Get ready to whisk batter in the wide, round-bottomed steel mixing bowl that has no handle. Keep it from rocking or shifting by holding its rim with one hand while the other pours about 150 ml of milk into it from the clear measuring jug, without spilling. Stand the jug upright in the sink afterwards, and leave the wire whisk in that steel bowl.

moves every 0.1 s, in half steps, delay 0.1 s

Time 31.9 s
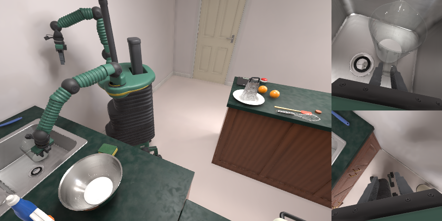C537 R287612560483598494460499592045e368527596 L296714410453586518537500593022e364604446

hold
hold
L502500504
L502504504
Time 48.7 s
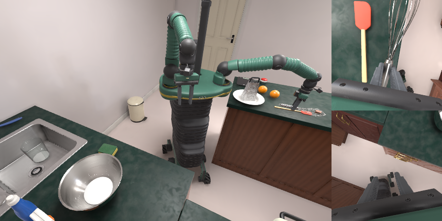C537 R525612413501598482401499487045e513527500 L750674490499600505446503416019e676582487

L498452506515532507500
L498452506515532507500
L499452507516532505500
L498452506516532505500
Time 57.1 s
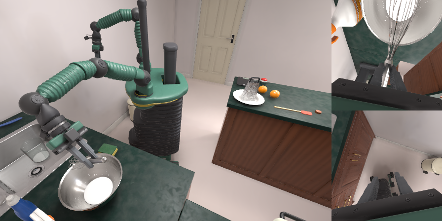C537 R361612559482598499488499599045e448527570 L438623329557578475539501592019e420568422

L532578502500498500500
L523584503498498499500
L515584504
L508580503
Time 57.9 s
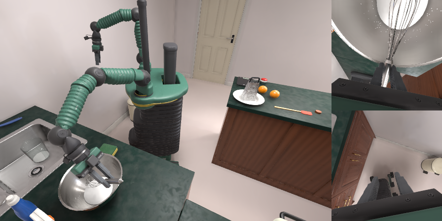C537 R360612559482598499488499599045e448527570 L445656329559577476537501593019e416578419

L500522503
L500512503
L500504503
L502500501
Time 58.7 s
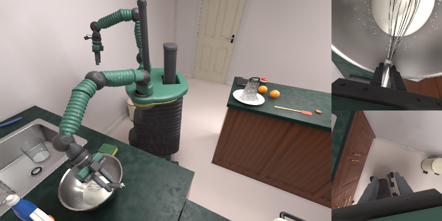C537 R361612559482598499488499599045e448527570 L445664329559577476537501593019e416582418

L502494504
L501492506502498501500
L491482508
L481470511
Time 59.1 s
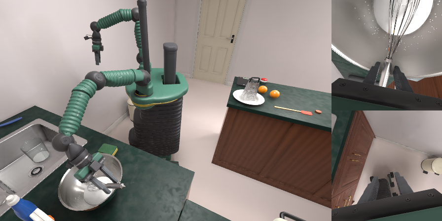C537 R361612559482598499488499599045e448527570 L445663329559578477536501593038e416582418

L473458515
L471450521
L478444528
L485438539e485460539
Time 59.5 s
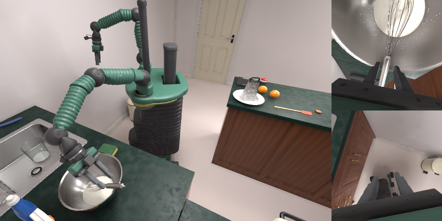C537 R361612559482598499488499599045e448527570 L439656332558578477536500593038e415578421

L496434550
L505430562
L510428569
L513430568
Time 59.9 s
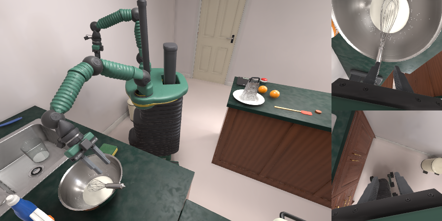C537 R360612559482598499488499599045e448527570 L437643341558578477536501593038e412565431

L512436563
L511444554
L510460539
L509474525
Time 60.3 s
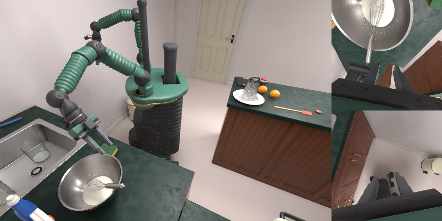C537 R361612559482598499488499599045e448527570 L439630354558578477536501593038e415552444

hold
L502494504
hold
hold
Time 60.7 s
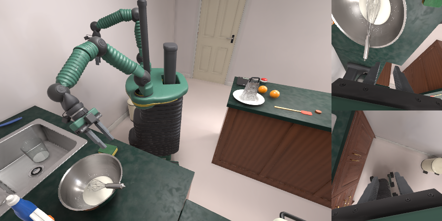C537 R361612559482598499488499599045e448527570 L440627357558578477536501593038e416550446

hold
hold
hold
hold
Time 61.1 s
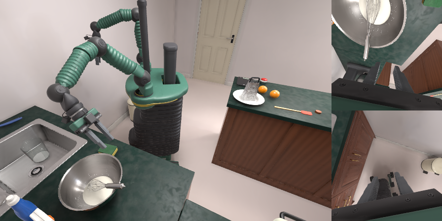C537 R361612559482598499488499599045e448527570 L440627357559578477536500593038e416550446

hold
hold
hold
hold
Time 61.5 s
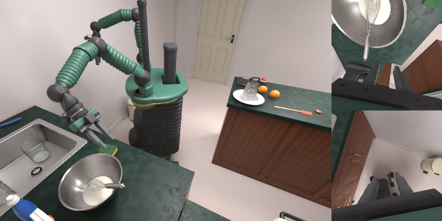C537 R361612559482598499488499599045e448527570 L440627357559578477536500593038e416550446

hold
hold
hold
hold
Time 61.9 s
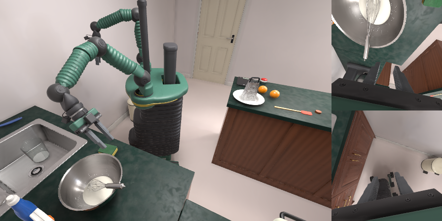C537 R361612559482598499488499599045e448527570 L440627357559578477536500593038e416550446

hold
hold
hold
hold
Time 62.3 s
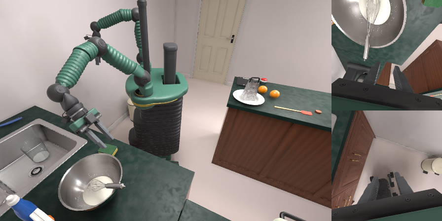C537 R361612559482598499488499599045e448527570 L440627357559578477536500593038e416550446

done
